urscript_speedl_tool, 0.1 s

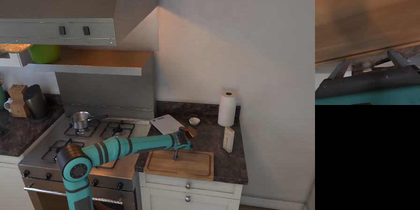R 113 972 1211, 13 75 65, -98 0 19, 110. Camera 992, -2 48 88, 100 4 0

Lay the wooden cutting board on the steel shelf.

speedl(in_tool([0.029, 0.003, -0.026, 0.00, 0.00, 0.00]), a=5)
rq_move(0)
